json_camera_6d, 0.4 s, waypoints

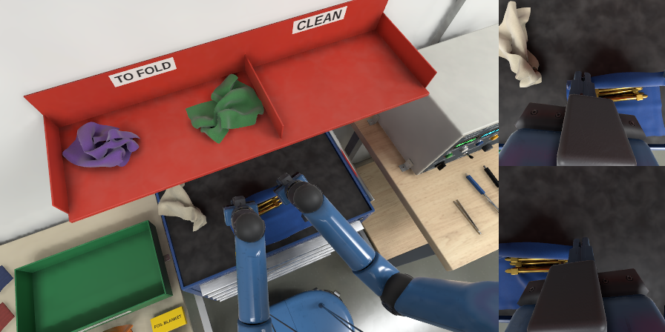R 108 54 992, -20 -14 97, 79 -60 8, 4. L -44 122 957, -20 -14 97, 97 -15 18, 4. Base. Camera 991, -2 -44 -90
{"right": {"position": [0.108, 0.054, 0.992], "rotation": [-0.574, -0.787, -0.228, 0.795, -0.602, 0.076], "gripper": 0.004}, "left": {"position": [-0.044, 0.122, 0.957], "rotation": [-0.117, -0.980, -0.162, 0.973, -0.146, 0.176], "gripper": 0.004}, "base": [0.000, 0.000, 0.000]}

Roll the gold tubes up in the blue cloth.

{"right": {"position": [0.119, 0.080, 0.982], "rotation": [-0.625, -0.724, -0.291, 0.749, -0.661, 0.034], "gripper": 0.004}, "left": {"position": [-0.032, 0.151, 0.947], "rotation": [-0.038, -0.976, -0.213, 0.974, -0.083, 0.210], "gripper": 0.003}, "base": [0.000, 0.000, 0.000]}
